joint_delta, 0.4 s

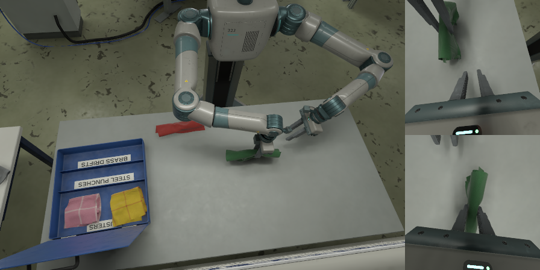R joints 89 11 -92 88 89 -87 -9, 610 30 977, 0 0 -100, 100 -6 0, 28. L joints 79 56 -84 116 96 -69 -33, 537 198 981, 0 -42 -91, -100 -1 0, 29. Torso joints 751. Base. Camera 1030 -316 2045, -45 8 -89, 11 99 4

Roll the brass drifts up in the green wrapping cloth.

R499507481552495517534495 L504500502501503497501500 T496 B500500500
